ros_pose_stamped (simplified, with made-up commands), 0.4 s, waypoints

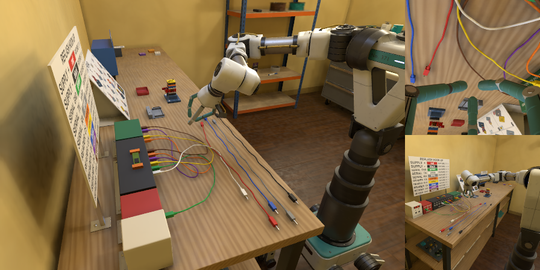R 586 -322 110, 22 -59 -78, 94 -7 32, 19, tips 0 -16 200, 14 8 200, -14 8 200. Base. Camera 836 505 567, -28 -80 -53, -94 33 0
pose: {position: {x: 0.5863, y: -0.3217, z: 0.1101}, orientation: {x: 0.723, y: 0.606, z: -0.109, w: 0.314}}
gripper: {position: 0.0192}
thumb: {thumb_x: 0.0000, thumb_y: -0.0158, thumb_z: 0.1998}
index: {index_x: 0.0141, index_y: 0.0082, index_z: 0.1998}
middle: {middle_x: -0.0136, middle_y: 0.0082, middle_z: 0.1995}
base: {forward: 0.0000, left: 0.0000, turn_left: 0.000}

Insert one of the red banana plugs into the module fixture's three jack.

pose: {position: {x: 0.5217, y: -0.4104, z: 0.0769}, orientation: {x: 0.874, y: 0.407, z: -0.151, w: 0.219}}
gripper: {position: 0.0195}
thumb: {thumb_x: 0.0000, thumb_y: -0.0164, thumb_z: 0.1996}
index: {index_x: 0.0141, index_y: 0.0081, index_z: 0.1998}
middle: {middle_x: -0.0137, middle_y: 0.0083, middle_z: 0.1994}
base: {forward: 0.0002, left: 0.0000, turn_left: 0.000}
